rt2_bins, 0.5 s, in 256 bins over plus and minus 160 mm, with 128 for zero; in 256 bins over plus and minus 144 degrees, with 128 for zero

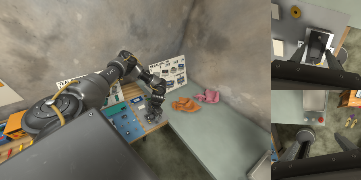R 460 -387 447, 0 0 -100, 0 -100 0, 110. L 503 273 31, 0 1 -100, -28 -96 -1, 62. Base. Head 46 44. Camera 107 59 713, 50 52 -70, 72 -70 0

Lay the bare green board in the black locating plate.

0 128 128 128 128 128 128 0 134 137 147 128 128 128 111 128 128 128 128 128
